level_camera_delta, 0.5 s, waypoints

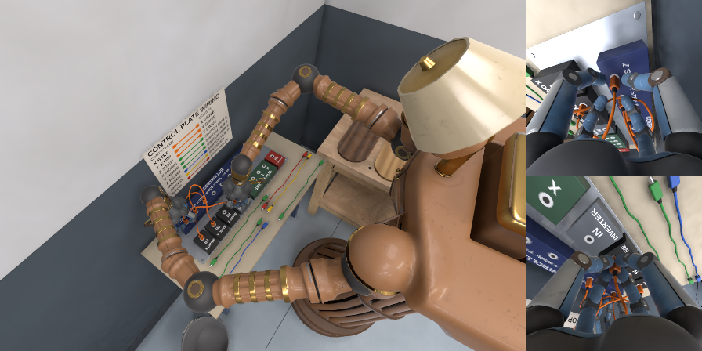R -146 1093 552, -20 98 -7, -46 -15 -88, 9, tips 0 -14 178, 15 0 178, 0 14 178, -13 0 178. L -381 1127 482, 14 99 10, -98 12 15, 44, tips 0 31 179, 32 0 179, 0 -32 179, -31 0 179. Base. Camera 1221, -1 84 54, 100 1 0

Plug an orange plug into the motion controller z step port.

R484505496500516497491t500529478i457500465m500460467r541500466 L468355420500497499501t500500500i500500500m500500500r500500500 B500500500
